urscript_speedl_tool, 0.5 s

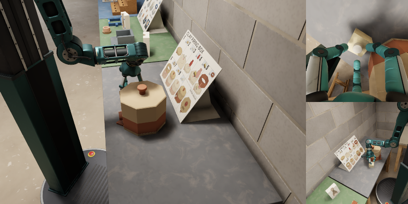R -125 647 920, -14 99 0, 47 7 -88, 48, tips 0 -33 152, 28 16 153, -28 16 153. Base. Camera 725, -1 62 78, 100 1 0

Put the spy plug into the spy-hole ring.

speedl(in_tool([0.004, 0.002, 0.031, 0.00, 0.00, 0.00]), a=5)
rq_move(172)
set_thumb([0.000, 0.000, 0.000])
set_index([0.000, 0.000, 0.000])
set_middle([0.000, 0.000, 0.000])
set_base([0.000, 0.000, 0.000])
